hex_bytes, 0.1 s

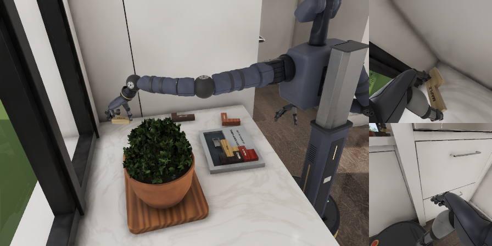R 562 938 1452, -31 81 -50, -85 1 53, 96, tips 15 -12 123, 21 106 124, 4 106 125, -13 107 122, -28 104 102. L -352 685 1166, 0 100 0, 99 0 -16, 83, tips 15 2 125, 23 -96 126, 6 -96 125, -10 -40 60, -21 -40 55. Base. Camera 1649, -3 53 85, 100 6 0

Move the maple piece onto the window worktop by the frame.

80080080080080080000080080080080080080080080080080080080080080080085591B7AE8047FF92D4A67F68148068008008008008008008017FA7EF800800800800800800
